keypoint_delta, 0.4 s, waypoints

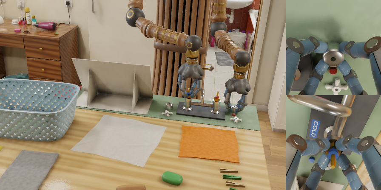R 265 799 1649, 0 100 1, -64 1 -77, 24, tips 0 -22 178, 20 -1 179, 0 22 178, -21 1 179. L 517 872 1643, 0 100 0, 84 0 55, 34, tips 0 28 179, 28 0 179, 1 -25 178, -25 0 178. Base. Camera 899, 1 44 90, 100 -2 0

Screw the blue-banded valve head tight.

R500500501503500501495499497t500499500i501500500m500501500r499500500 L500500500488500492512500508t502488495i484498492m499518491r521501488 B500500500
